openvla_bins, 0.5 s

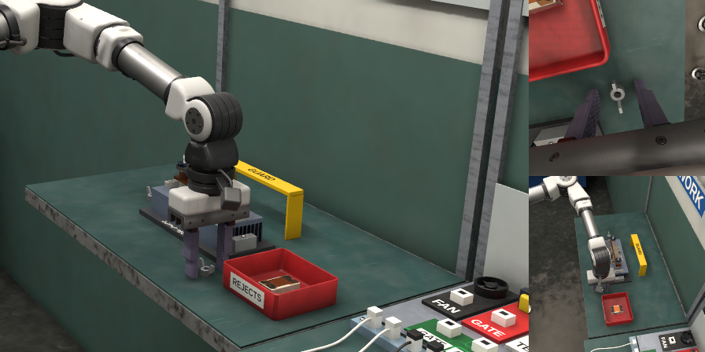R -84 131 1290, -6 95 30, -81 13 -57, 42. Camera 1310, 5 -95 -30

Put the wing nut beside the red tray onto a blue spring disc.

128 128 128 128 129 128 0
